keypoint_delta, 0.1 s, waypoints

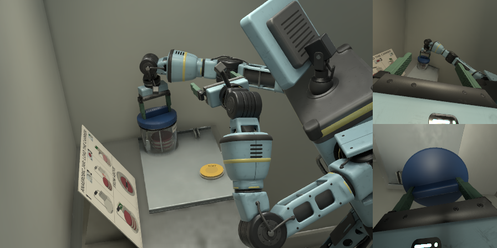R -212 929 1898, 0 100 1, -90 1 -44, 100. L 20 586 1361, -32 7 95, 94 -7 32, 110. Base. Camera 1098, -5 46 88, 100 10 0

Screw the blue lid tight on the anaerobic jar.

R500510500501499453498499547 L500500500500499500500499500 B500500500
